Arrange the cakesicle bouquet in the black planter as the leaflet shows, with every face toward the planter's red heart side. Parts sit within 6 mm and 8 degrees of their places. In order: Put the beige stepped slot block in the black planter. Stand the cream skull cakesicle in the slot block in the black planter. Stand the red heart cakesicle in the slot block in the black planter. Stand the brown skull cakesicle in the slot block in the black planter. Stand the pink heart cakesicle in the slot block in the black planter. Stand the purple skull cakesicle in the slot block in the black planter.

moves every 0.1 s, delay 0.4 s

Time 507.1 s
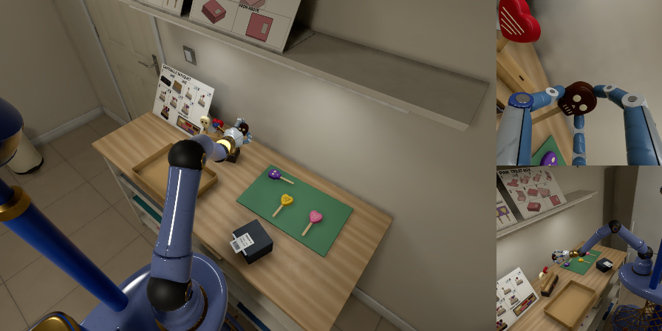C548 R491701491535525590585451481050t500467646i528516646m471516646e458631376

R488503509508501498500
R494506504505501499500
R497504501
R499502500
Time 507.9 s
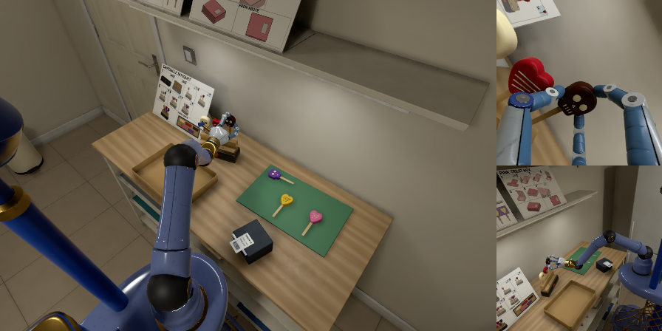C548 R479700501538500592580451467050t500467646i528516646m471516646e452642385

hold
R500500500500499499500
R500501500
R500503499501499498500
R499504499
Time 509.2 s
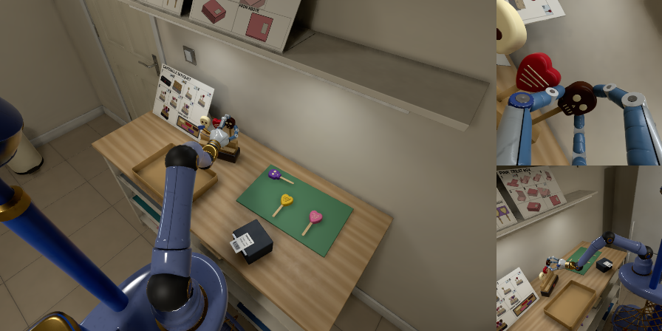C548 R479704501537499593580449468050t500467646i529515646m471516646e452645386

R501505500500500499500
R501505500
R500505500
R500505500
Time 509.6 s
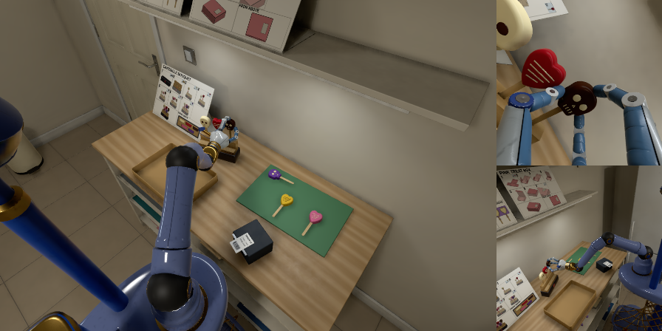C548 R478706501537499593580449468050t500467646i528516646m471516646e452647387

R500505500
R500505500
R500505500
R501505500
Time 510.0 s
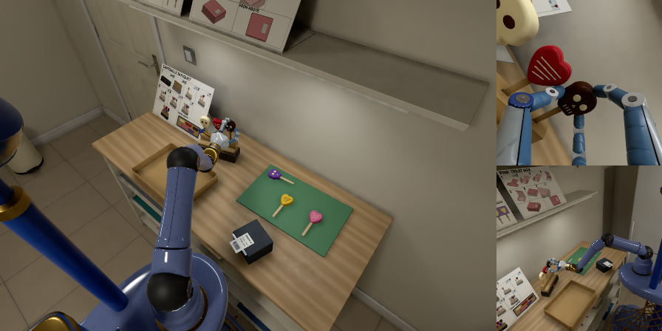C548 R479708501537499593579448468050t500467646i528516646m471516646e452648388

R501505500
R500505500
R500505500
R500500500500500500500
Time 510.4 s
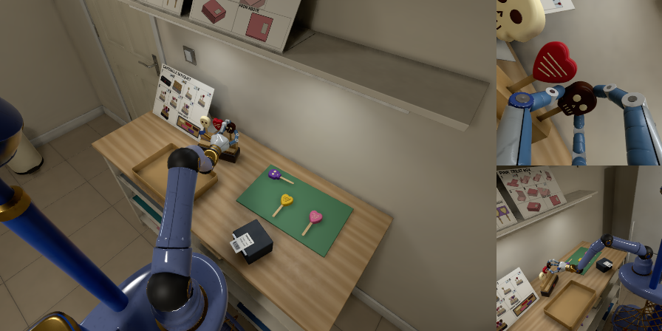C548 R479711501537499593579448468050t500467646i528516646m471516646e453650389

Ri487492496m510491496
hold
hold
hold
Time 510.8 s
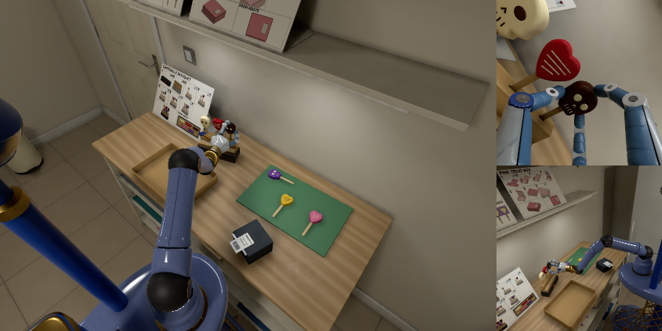C548 R479712501537498593579448468050t500467646i530516646m472517646e453651389

hold
Ri489493497
Rt500504499i494496499m505496499
Rt500499500i499500500m500500501
Ri501501500m499500500
R500500500499500500500t500499500m499501500
Rt500498500i502501499m498501499
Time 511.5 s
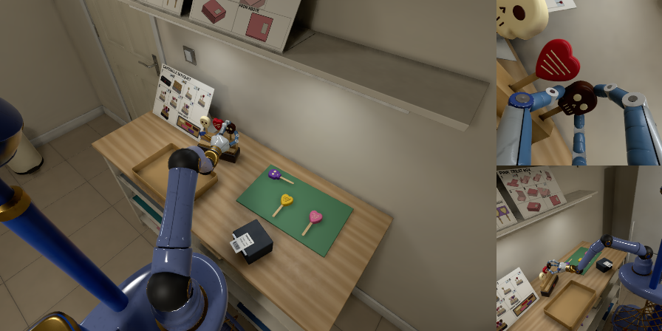C548 R479711501537498593579448468050t500467646i530516646m472516646e453651389

Rt500497500i502501500m497502500
Rt500497500i503501500
Ri502501500m497501500
Rt500498500i502502500m498501500
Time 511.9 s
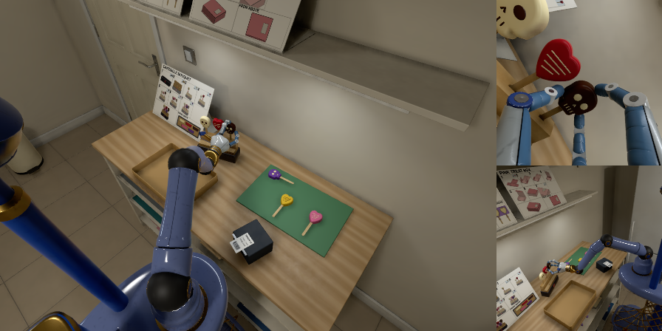C548 R479712501537499593579448468055t500464646i532517646m470518646e453650389

Rm498501500
R498500494
R495500485
R501501476497500501500
R512504471492501503500
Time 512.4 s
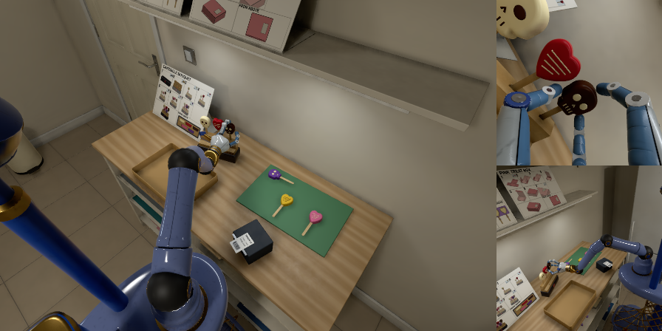C548 R479712501537499593579448468061t500461646i534519646m467519646e453650389

R527506470488502506500
R538509471485503507500
R544510472483504507500
R545509473483504507500t500499501
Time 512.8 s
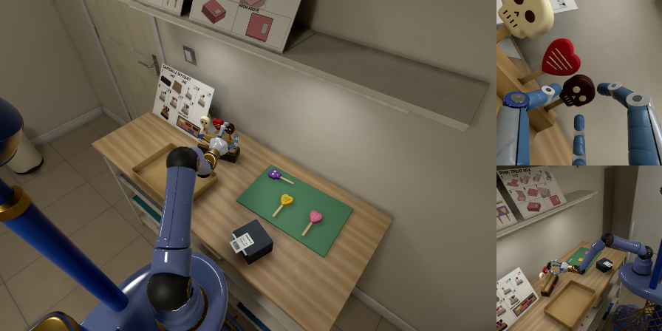C548 R479712493537503593580448470063t500461646i534520646m466520646e454643385

R545509472483503508500t500500501i499500500m501500500
R545509472483503508500t500504499i494497499m505497499
R545509471483504508500t500503500i498499500m502499500
R544509471483504508500t500503500i497498500m503498500
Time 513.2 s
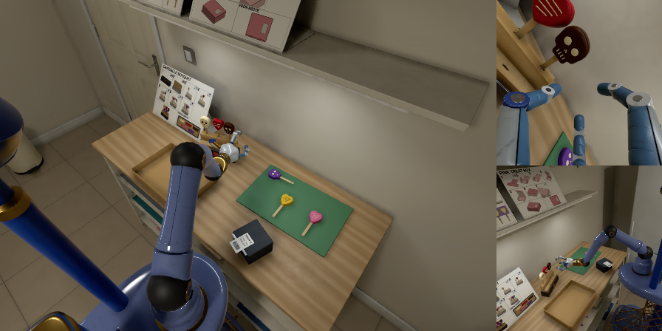C548 R495717481539527588584450477063t500461646i535520646m466520646e462633377

R543509470483504509500t500507499i493496499m507496499
R543508469484504509500t500502500i497499500m502499500
R542509468484504509500t500498501i502501501m498501501
R540509467484504509500t500496501
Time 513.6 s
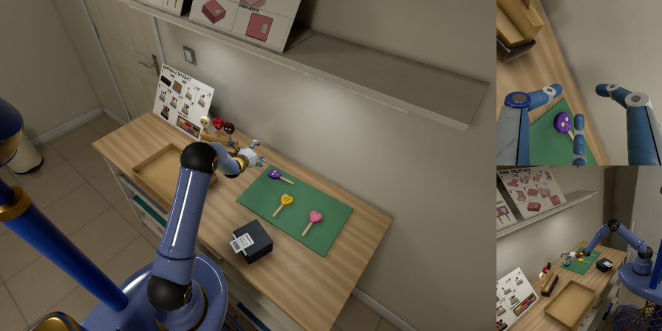C548 R514722468539552576588456485057t500463646i531518646m469518646e472627369

R539509466484504510500
R539509465484504510500
R538509463484504510500
R537509463484504510500
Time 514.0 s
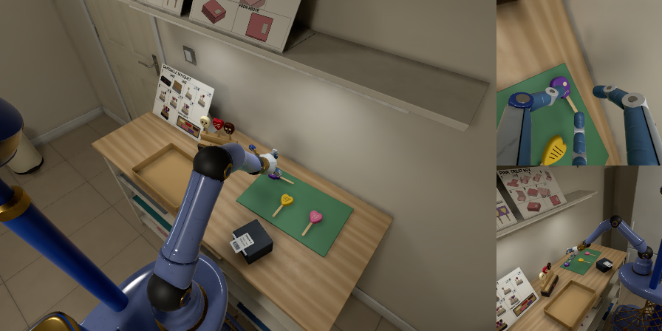C548 R532727453535573559593465489053t500465647i530517646m470517646e481626363

R535510462485504510500
R534511460485503510500
R533512459485503511500
R531513459485504511500
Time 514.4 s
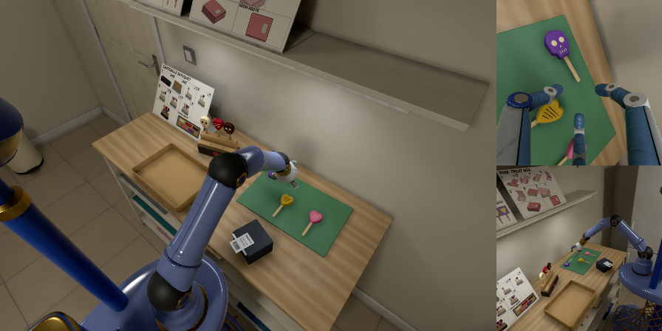C548 R549731436526589538597477490057t500463647i532518647m469518647e490630361

R527514462487503510500
R522515467488502509500
R515515477491502506500
R507515488495501503500
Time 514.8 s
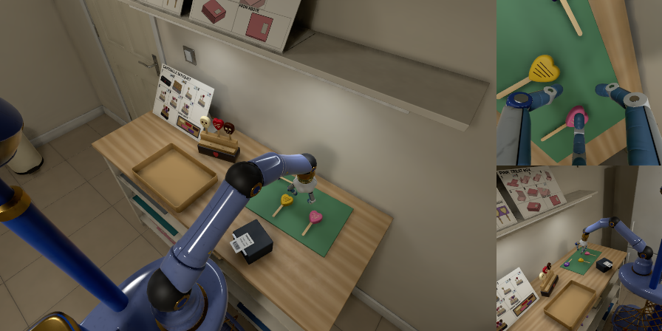C548 R563737418512598516599490488057t500463647i532518647m469518647e501640360

R501510496
hold
hold
hold
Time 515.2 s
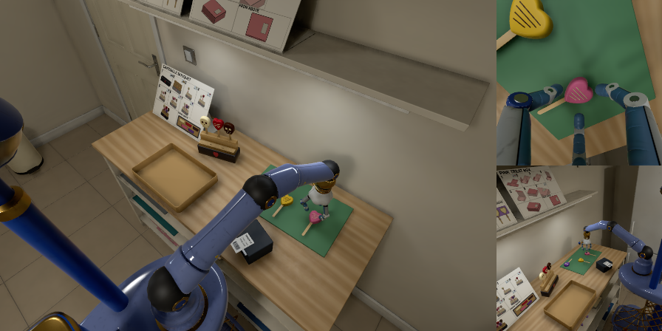C548 R571743405501600501599500486057t500463647i532518647m469518647e509651361

hold
R500500500
R501502500
R501504501500500501500
R500505501
R500506500
